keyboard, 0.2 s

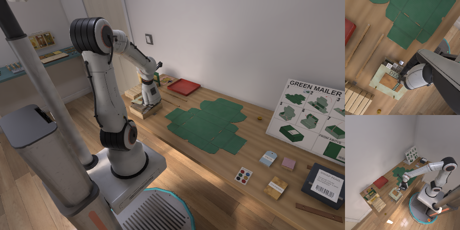R -225 634 1020, -51 63 58, 46 77 -43, 0, tips 22 59 176, 23 77 178, 9 64 89, -15 61 79, -31 59 72. Base. Camera 749, -6 60 80, 99 10 0

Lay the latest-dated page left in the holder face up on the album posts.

> thumb -4 -19 8 index -5 24 12
